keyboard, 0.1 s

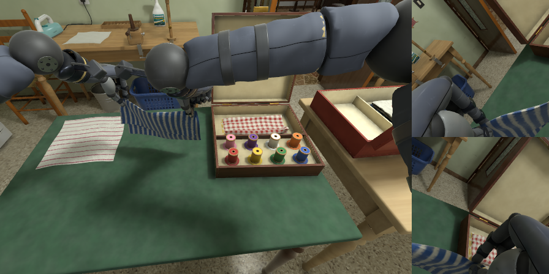R -38 313 411, 4 99 13, 25 -13 96, 0, tips 15 38 123, 17 53 124, 6 45 63, -11 43 56, -22 42 51. L -238 312 461, 5 99 13, -37 14 -92, 0, tips 15 -39 125, 17 -52 126, 6 -45 63, -10 -43 56, -22 -41 51. Base. Head 2 45. Camera 1320, 0 71 71, 100 0 0

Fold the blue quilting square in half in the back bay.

R> a4 f9 w8 q3 L> a7 f9 s4 q3
